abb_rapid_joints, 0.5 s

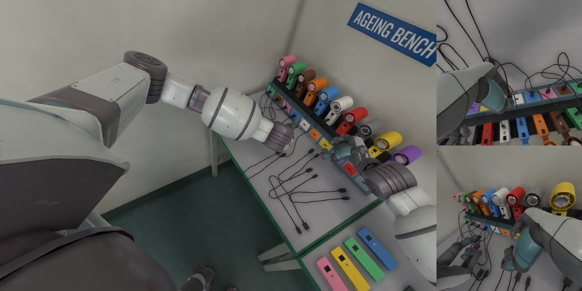R joints 42 47 -55 109 25 -40 93, 680 -90 134, 17 68 -71, 97 -25 -1, 20, tips 24 30 134, 25 87 135, 9 54 93. L joints 75 37 -101 104 14 -54 -88, 732 55 107, 98 -17 -12, 14 10 99, 0, tips 21 -49 152, 24 -72 155, 9 -55 80. Torso joints 554. Base. Camera 108 39 743, 47 31 -82, 54 -84 0
T_ROB_R: MoveAbsJ [42.3,47.2,-54.9,108.6,24.9,-39.5,93.1], vmax, fine, tool0;
T_ROB_R: g_MoveTo 20.5;
T_ROB_R: Set_thumb [24.4,29.5,133.6];
T_ROB_R: Set_index [25.4,86.7,135.4];
T_ROB_R: Set_middle [8.6,54.1,92.7];
T_ROB_L: MoveAbsJ [75.1,36.7,-100.5,103.8,13.6,-54.1,-88.2], vmax, fine, tool0;
T_ROB_L: g_MoveTo 0.0;
T_ROB_L: Set_thumb [21.5,-49.3,152.5];
T_ROB_L: Set_index [24.1,-72.2,154.6];
T_ROB_L: Set_middle [8.9,-55.2,79.6];
Set_torso [554.2];
Set_base [0.0,0.0,0.0];

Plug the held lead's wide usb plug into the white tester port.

T_ROB_R: MoveAbsJ [42.3,47.3,-54.9,108.6,25.1,-39.4,93.2], vmax, fine, tool0;
T_ROB_R: g_MoveTo 20.6;
T_ROB_R: Set_thumb [24.3,30.3,133.6];
T_ROB_R: Set_index [25.4,86.1,135.5];
T_ROB_R: Set_middle [8.6,54.3,92.5];
T_ROB_L: MoveAbsJ [73.3,28.7,-100.2,87.7,14.8,-46.3,-89.6], vmax, fine, tool0;
T_ROB_L: g_MoveTo 0.2;
T_ROB_L: Set_thumb [23.1,-62.8,147.0];
T_ROB_L: Set_index [27.2,-57.2,149.0];
Set_base [-0.1,-0.1,0.0];
